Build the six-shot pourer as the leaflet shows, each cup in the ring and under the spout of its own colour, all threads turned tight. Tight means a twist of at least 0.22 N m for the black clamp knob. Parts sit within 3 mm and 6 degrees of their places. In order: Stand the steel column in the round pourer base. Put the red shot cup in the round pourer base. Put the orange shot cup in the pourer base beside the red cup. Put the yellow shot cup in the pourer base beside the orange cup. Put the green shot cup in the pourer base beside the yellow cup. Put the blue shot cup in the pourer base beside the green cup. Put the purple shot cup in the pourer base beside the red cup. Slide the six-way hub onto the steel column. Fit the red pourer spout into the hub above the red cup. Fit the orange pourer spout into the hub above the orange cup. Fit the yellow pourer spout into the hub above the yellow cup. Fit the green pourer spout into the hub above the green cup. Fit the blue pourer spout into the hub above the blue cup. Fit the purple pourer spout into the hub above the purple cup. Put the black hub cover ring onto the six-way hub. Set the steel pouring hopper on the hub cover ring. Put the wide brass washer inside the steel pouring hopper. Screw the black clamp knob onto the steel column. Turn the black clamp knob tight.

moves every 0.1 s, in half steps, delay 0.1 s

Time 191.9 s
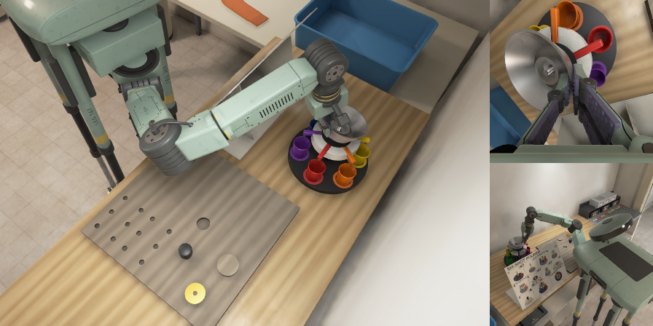C558 R558690396528595512413531461003e464667358

R495508498506500487500
R495508498506500487500
R495510498507500486500
R495510498507500486500
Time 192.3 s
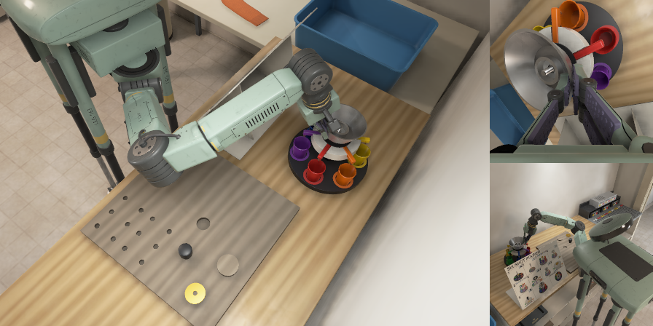C558 R557692396536592515416539462003e458672354

R497508499504500490500
R500506500
R501506502501500497500
R500508500
